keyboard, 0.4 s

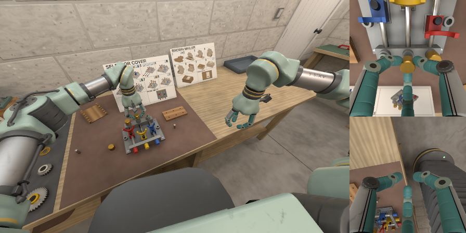R 261 388 329, 0 100 0, -27 0 -96, 24, tips 0 -20 147, 17 10 147, -17 10 147. L -210 461 448, 0 100 -1, -58 -1 -81, 23, tips 0 19 146, 17 -10 146, -16 -9 146. Base. Head -12 46. Camera 1378, 0 73 69, 100 0 0

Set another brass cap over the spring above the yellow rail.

L> f2 s1 x15
